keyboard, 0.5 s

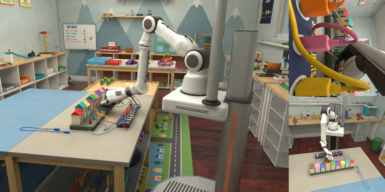R -266 540 1587, -61 63 49, -75 -25 -62, 0, tips 23 50 155, 26 78 157, 9 64 88, -15 61 79, -31 59 72. Base. Camera 1338, 0 28 96, 100 -2 0

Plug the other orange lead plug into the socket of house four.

> a2 f1 z7 thumb -2 -21 7 index -4 25 7 middle 0 -1 11 ring 0 -3 14 little 1 -4 11
